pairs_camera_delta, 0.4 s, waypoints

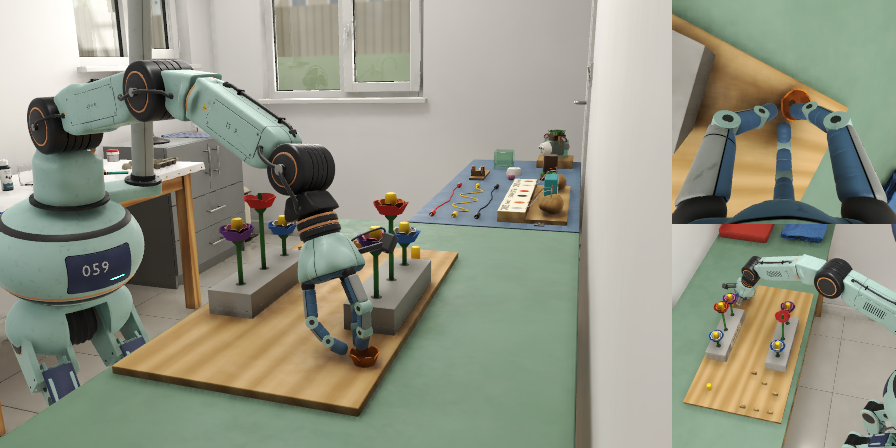R 23 160 871, 29 95 -12, -43 2 -90, 18, tips 0 -17 146, 14 8 147, -15 9 147. Base. Camera 406, -3 -97 -25

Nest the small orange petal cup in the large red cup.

position x=+2 y=+9 z=+0 rotation rx=-0.1 ry=+0.0 rz=-0.1 grip=-1 thumb thumb_x=+0 thumb_y=+0 thumb_z=+0 index index_x=+0 index_y=+0 index_z=+0 middle middle_x=+0 middle_y=+0 middle_z=+0
